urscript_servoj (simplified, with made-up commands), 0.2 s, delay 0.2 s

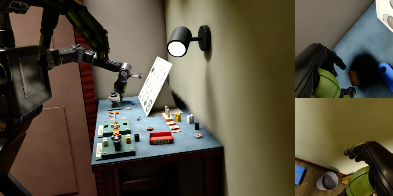R joints 130 74 -89 82 -90 95 -173, 442 -487 417, -1 0 -100, 100 0 -1, 96, tips 15 -12 123, 21 106 124, 4 106 125, -13 107 122, -28 104 102. L joints 94 82 -118 82 61 -90 104, 307 652 38, -26 -6 -96, 24 -97 0, 25, tips 15 -19 125, 15 -74 125, 6 -43 74, -10 -40 67, -22 -39 60. Torso joints 443. Base. Camera 613 -960 459, -8 96 -26, 99 6 -8
right: servoj([2.2758, 1.2998, -1.5476, 1.4280, -1.5659, 1.6614, -3.0140])
right: rq_move(0)
right: set_thumb([0.015, -0.012, 0.123])
right: set_index([0.021, 0.106, 0.124])
right: set_middle([0.004, 0.106, 0.125])
right: set_ring([-0.013, 0.107, 0.122])
right: set_little([-0.028, 0.104, 0.102])
left: servoj([1.6480, 1.4382, -2.0648, 1.4250, 1.0711, -1.5725, 1.8153])
left: rq_move(190)
left: set_thumb([0.015, -0.019, 0.125])
left: set_index([0.015, -0.074, 0.125])
left: set_middle([0.006, -0.043, 0.074])
left: set_ring([-0.010, -0.040, 0.067])
left: set_little([-0.022, -0.039, 0.060])
set_torso([0.443])
set_base([0.000, 0.000, 0.0000])

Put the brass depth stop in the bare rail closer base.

left: servoj([1.6123, 1.4256, -2.0743, 1.4109, 1.0772, -1.5239, 1.8351])
left: rq_move(191)
left: set_thumb([0.015, -0.020, 0.125])
left: set_little([-0.021, -0.039, 0.060])
set_base([0.000, 0.000, -0.0002])
